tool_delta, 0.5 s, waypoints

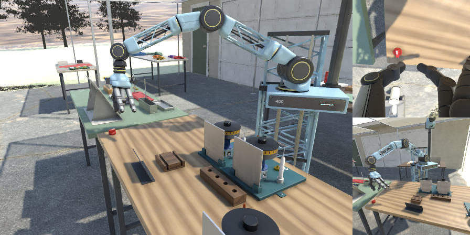R -303 351 1157, -10 98 -16, 56 -8 -82, 26, tips 0 -26 176, 30 123 159, 0 24 178, -30 125 157. Base. Camera 1362, -1 33 94, 100 3 0

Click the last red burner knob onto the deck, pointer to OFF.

R480445585501499498499t500500500i500502498m500500500r500499500 B500500500
